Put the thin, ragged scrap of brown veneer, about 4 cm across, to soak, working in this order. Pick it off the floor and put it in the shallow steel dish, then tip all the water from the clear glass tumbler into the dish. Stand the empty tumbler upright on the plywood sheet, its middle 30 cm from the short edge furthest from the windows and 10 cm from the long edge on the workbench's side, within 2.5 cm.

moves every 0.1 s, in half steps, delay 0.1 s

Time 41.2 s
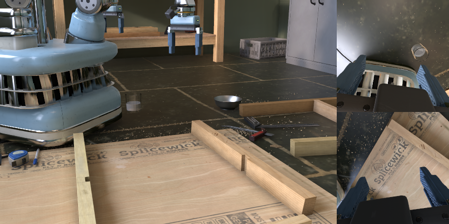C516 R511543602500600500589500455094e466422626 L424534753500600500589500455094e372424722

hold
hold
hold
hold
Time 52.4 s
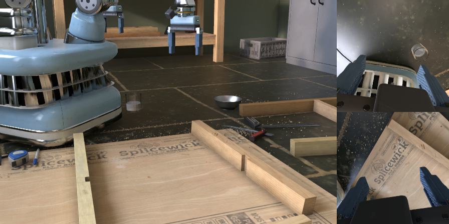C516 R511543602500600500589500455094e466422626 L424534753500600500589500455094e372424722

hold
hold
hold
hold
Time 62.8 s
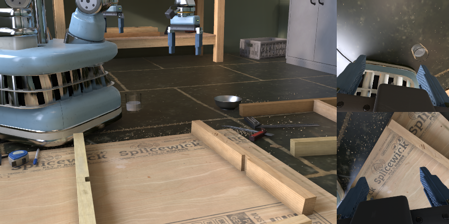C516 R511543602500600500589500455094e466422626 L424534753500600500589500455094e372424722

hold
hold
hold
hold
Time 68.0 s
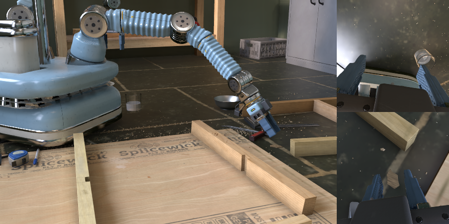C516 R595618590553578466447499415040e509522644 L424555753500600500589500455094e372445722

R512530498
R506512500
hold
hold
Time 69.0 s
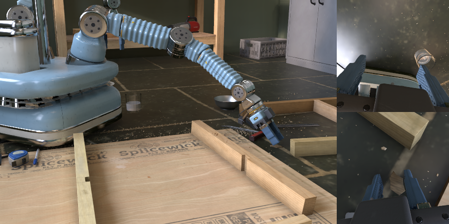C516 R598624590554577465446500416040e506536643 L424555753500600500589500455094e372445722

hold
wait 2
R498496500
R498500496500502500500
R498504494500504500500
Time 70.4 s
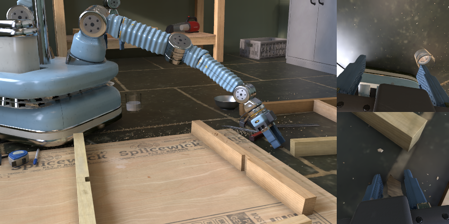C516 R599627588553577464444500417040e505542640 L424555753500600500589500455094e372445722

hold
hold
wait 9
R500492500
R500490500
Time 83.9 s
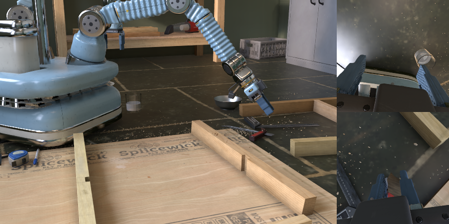C516 R594601614561577481472499404027e506496631 L424555753500600500589500455094e372445722

R479496619500462502500
R477496617502462502500
R477496621502460502500
R477496619502462502500
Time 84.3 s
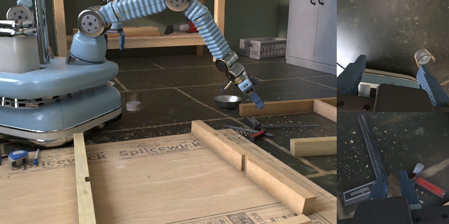C516 R590601638562578498499498400027e505492630 L424555753500600500589500455094e372445722

R477498619500462502500
R477498621500460502500
R475498617500462502500
R475496619502462502500
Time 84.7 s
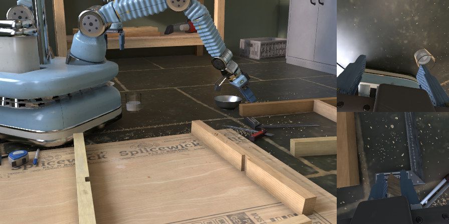C516 R586601663559579515526498403027e505491634 L424555753500600500589500455094e372445722

R475496619500462502500
R475496619500462502500
R475496617500462502500
R473496617502462502500
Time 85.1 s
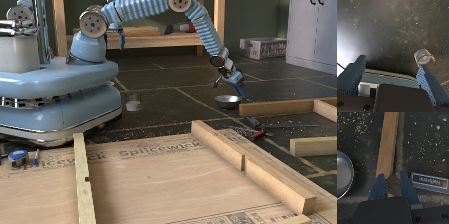C516 R581601687552580529550499414027e506492643 L424555753500600500589500455094e372445722

R473496619500460502500
R473494619500460500500
R473494617500462500500
R476498607500466502500
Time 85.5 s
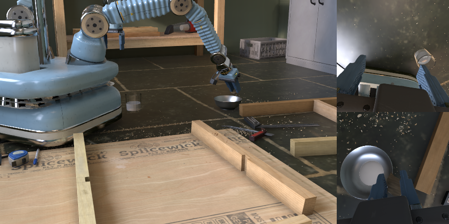C516 R576601712541581542572499431027e506495653 L424555753500600500589500455094e372445722

R478508593500470502500
R483516569500476502500e496540544
R490522538e497534526
R495522516502496500500e500528512
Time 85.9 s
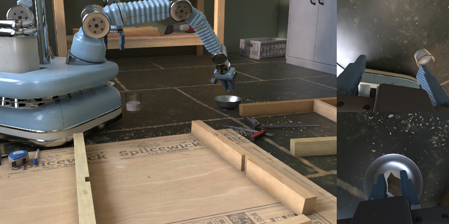C516 R572604729531581549584500446027e506502664 L424555753500600500589500455094e372445722

hold
R498502500
R500496500500500498500
R500496500
hold
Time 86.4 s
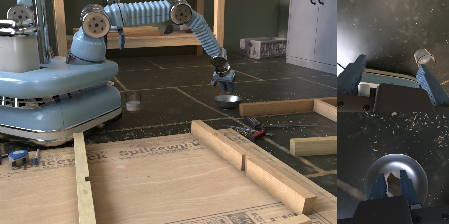C516 R572607730531581550585501447027e506505666 L424555753500600500589500455094e372445722

R500510500
R498530500
R498554500
R498566500
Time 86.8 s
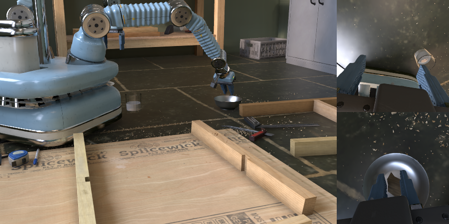C516 R572610730531581550585500447027e506508666 L424555753500600500589500455094e372445722

R498558500
R498540500500500500512
R500520500
hold
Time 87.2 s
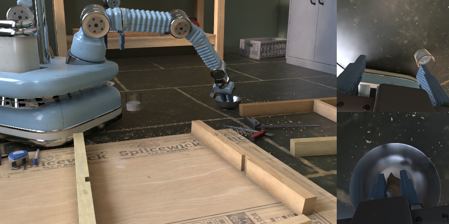C516 R572622730531581550585501447029e506520667 L424555753500600500589500455094e372444722

hold
hold
hold
R500474500
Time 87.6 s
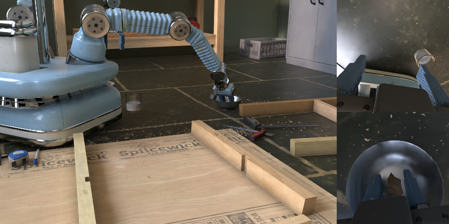C516 R572624730531581550585501447039e506521667 L424555753500600500589500455094e372445722

R498450498500498500540
R484426497502494500540
R462422492504486500540
R433442485504474500531
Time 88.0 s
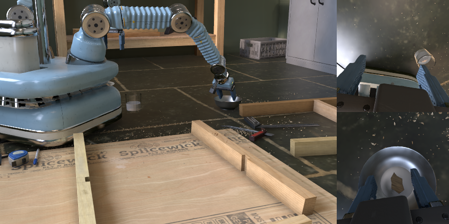C516 R570614730529581551586501449070e507513665 L424555753500600500589500455094e372445722

R409472482506464502500
R395490480508460502500
R393492478508458502500
R393492478508458502500
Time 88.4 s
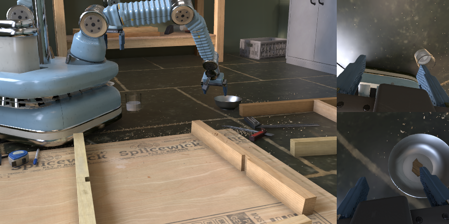C516 R554609727518579559595503467094e508504650 L424555753500600500589500455094e372445722

R393492478508458502500
R391494478510458502500
R389494475508458502500
R391494476508458502500
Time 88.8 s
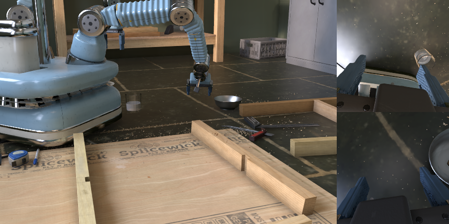C516 R533608722499576565600504496094e508504636 L424555753500600500589500455094e372445722

R391494476508458502500
R391494474508458502500
R391494474508458502500
R391494474508458502500
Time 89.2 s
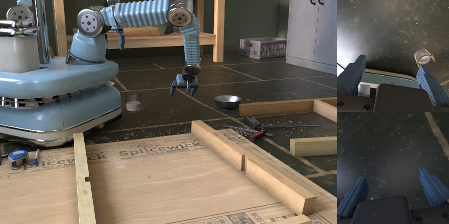C516 R508607717478572566596504528094e507504628 L424555753500600500589500455094e372445722

R391494472508458502500e498502492
R391492472508458502500
R393494472508460502500
R393494472508460502500
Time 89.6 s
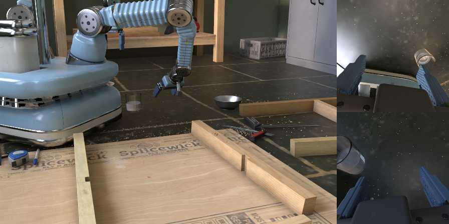C516 R486606712459568560584503554094e506504625 L424555753500600500589500455094e372445722

R397496472506460502500
R401508478506464502500
R412522488504470502500
R440528500502482502500
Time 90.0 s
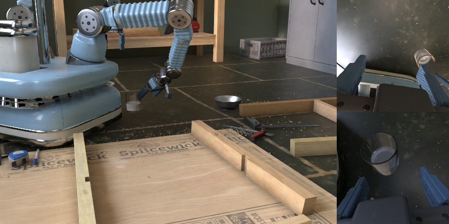C516 R465608707443565551567501574094e507506626 L424555753500600500589500455094e372445722

R470526505500492500500
R490516506
hold
R498498500
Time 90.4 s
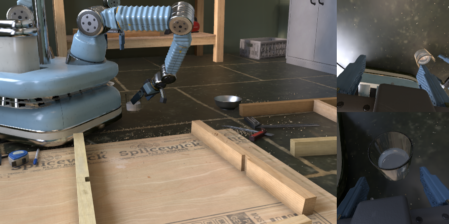C516 R459613708440564548563501578094e508512631 L424555753500600500589500455094e372445722

hold
hold
R490510512
R479522523
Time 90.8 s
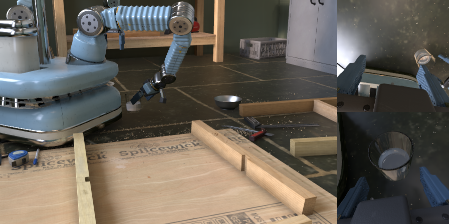C516 R459613708440565548563501578094e508512631 L424555753500600500589500455094e372445722

R467534531
R463538533
R467532527
R477520517
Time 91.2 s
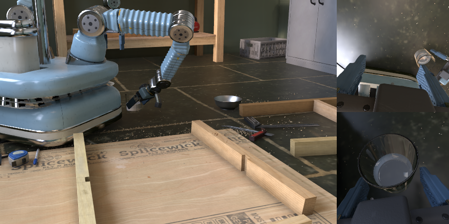C516 R452620714440564548563501578094e509520638 L424555753500600500589500455094e372445722

R490508508
R496502502
R500498500
hold
R500496500500500500460
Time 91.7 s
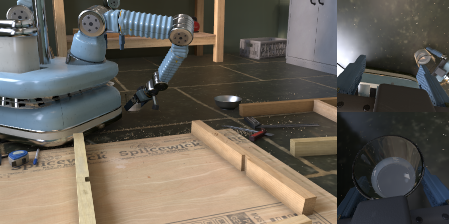C516 R450623716440564548563501578094e509524641 L424555753500600500589500455094e372445722

R500496500500500500460
R500496500500500500460
R500498500500500500460
R500498500502500500490
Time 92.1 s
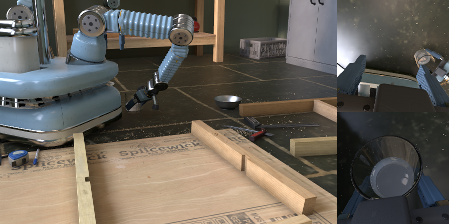C516 R450622716440564548563501578075e509524641 L424555753500600500589500455094e372445722

R500498500502500500490
R500498500500500500490
hold
hold
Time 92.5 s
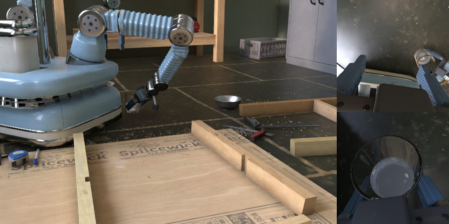C516 R450622716440564548563501578075e509524641 L424555753500600500589500455094e372445722

hold
hold
R500486500
R500474500
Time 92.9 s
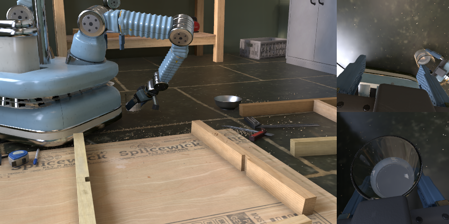C516 R450622716440564548563501578075e509524641 L424555753500600500589500455094e372445722

R500452500
R504438502500502500500
R524446509498514504500
R545464514496526508500
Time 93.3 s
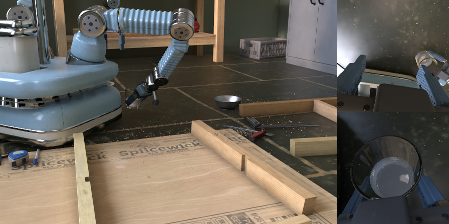C516 R451615716441565548563501577075e509517640 L424555753500600500589500455094e372445722

R559480518494534512500
R563488521493536514500
R565494521494536512500
R565494519494538512500
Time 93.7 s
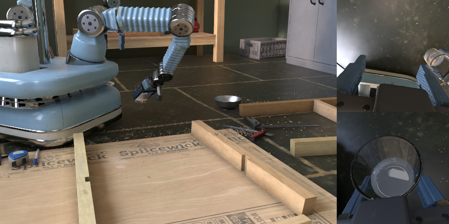C516 R462611719447563557578509562075e508515634 L424555753500600500589500455094e372445722

R567494519494538512500
R565492521494538512500
R567492519494538512500
R565492519494538512500
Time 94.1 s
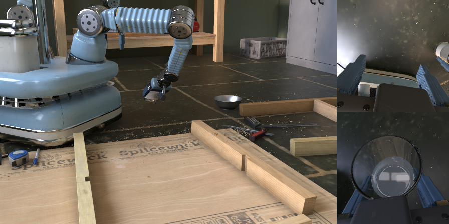C516 R475610723458562566590519539075e508516629 L424555753500600500589500455094e372445722

R567494519494536512500
R565494519494536512500
R565492517494536512500
R565492517492538512500
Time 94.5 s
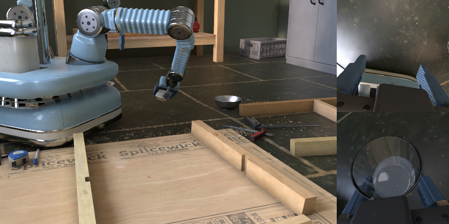C516 R489610727471563572595529513075e507517627 L424555753500600500589500455094e372445722

R567492517492538512500
R567494517494538512500
R567494515494536510500
R567492515494536510500
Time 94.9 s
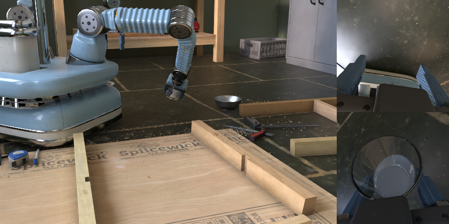C516 R502609730485565575592537486075e508516629 L424555753500600500589500455094e372445722

R567492517494538512500
R567492517494538512500
R565492515492536512500
R566492513492536512500
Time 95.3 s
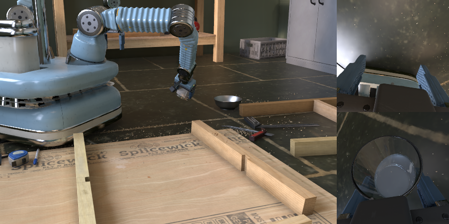C516 R516609733499568573581543461075e508514633 L424555753500600500589500455094e372445722

R566494513492538512500
R568494513494538510500
R566494513494536510500
R562494512494536510500
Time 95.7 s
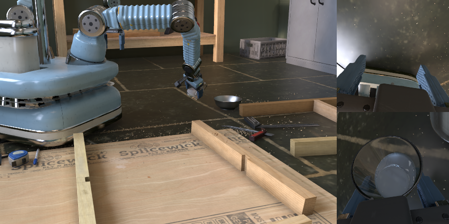C516 R530609736511573568564547439075e509510641 L424555753500600500589500455094e372445722

R552492512494530510500
R544492508494524508500
R532490505496516504500
R520492505498512502500
